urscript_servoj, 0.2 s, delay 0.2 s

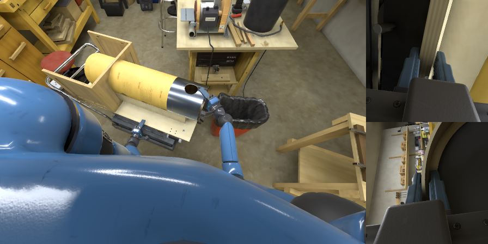R joints -15 2 91 89 -32 0, 585 46 777, 67 74 3, 6 -1 -100, 12. L joints 61 -2 48 102 -58 -44, 402 423 488, 97 5 -23, 23 0 97, 24. Torso joints 487. Base. Camera 84 16 1391, 41 12 -91, 28 -96 0
servoj([-0.2657, 0.0384, 1.5813, 1.5504, -0.5640, -0.0005]) # right
rq_move(221) # right
servoj([1.0721, -0.0415, 0.8415, 1.7881, -1.0143, -0.7740]) # left
rq_move(189) # left
set_torso([0.487])
set_base([0.000, 0.000, 0.0000])

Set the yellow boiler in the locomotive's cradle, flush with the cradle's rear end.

servoj([-0.3134, 0.0657, 1.5233, 1.5779, -0.5460, -0.0201]) # right
rq_move(255) # right
servoj([1.0529, -0.0577, 0.8770, 1.7441, -0.9863, -0.7254]) # left
rq_move(255) # left
set_torso([0.486])
set_base([0.000, 0.000, 0.0004])
